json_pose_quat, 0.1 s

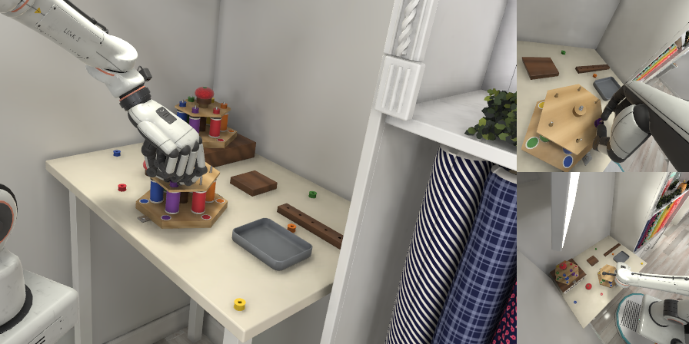R 464 -129 91, 5 1 -100, 10 -100 -1, 4, tips 25 48 154, 26 81 156, 9 64 89, -15 61 79, -31 59 72. Camera -412 -619 587, 86 30 -41, 37 -92 12
{"arm": {"position": [0.464, -0.129, 0.091], "rotation": [0.004, -0.999, -0.048, -0.025], "gripper": 0.004, "thumb": [0.025, 0.048, 0.154], "index": [0.026, 0.081, 0.156], "middle": [0.009, 0.064, 0.089], "ring": [-0.015, 0.061, 0.079], "little": [-0.031, 0.059, 0.072]}}

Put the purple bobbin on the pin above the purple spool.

{"arm": {"position": [0.463, -0.128, 0.090], "rotation": [0.005, -0.999, -0.048, -0.024], "gripper": 0.001, "thumb": [0.025, 0.049, 0.154], "index": [0.026, 0.080, 0.156], "little": [-0.030, 0.059, 0.072]}}
